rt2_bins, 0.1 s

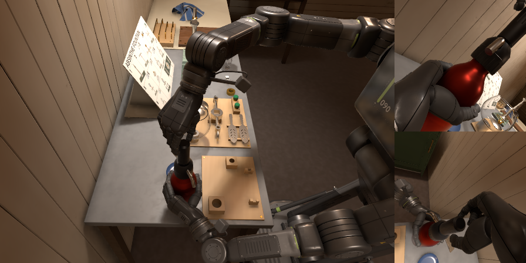R 584 20 297, 0 -2 -100, 60 80 -1, 22, tips 14 21 124, 15 72 125, 6 44 71, -10 40 62, -22 40 56. L 582 0 113, -9 -100 -1, -97 9 -22, 53, tips 31 -12 122, 22 -85 124, 4 -75 128, -12 -78 122, -27 -90 109. Base. Camera 590 401 762, -7 -67 -74, -100 5 4

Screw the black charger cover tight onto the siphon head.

0 128 128 127 129 127 160 199 128 128 128 128 128 128 128 128 130 128 128 129 128 128 129 128 128 128 128 128 128 152 128 128 128 128 128 128 128 128 128 128 128 128 128 128 128 128 128 128
